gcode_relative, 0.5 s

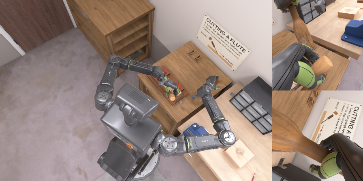R 622 -282 1061, 52 -67 -53, 74 67 -11, 23, tips 15 24 125, 22 63 126, 4 61 125, -13 62 121, -27 63 109. L 405 -62 979, -37 -32 -87, -60 80 -4, 32, tips 15 -23 124, 21 -71 125, 4 -69 125, -13 -65 121, -28 -67 109. Base. Camera -173 -203 2278, 33 26 -91, 59 -81 -2

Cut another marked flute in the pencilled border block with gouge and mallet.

T1 G91 G1 X-15.2 Y7.2 Z-32.8 A-1.4 B4.3 C0.5 S15.4
T1 M100 (thumb) 0.6 5.8 0.1
T1 M100 (index) -0.4 -0.4 -1.0
T1 M100 (little) -0.3 1.3 0.2
T2 G91 G1 X0.0 Y0.0 Z0.0 A0.0 B0.0 C0.0 S17.1
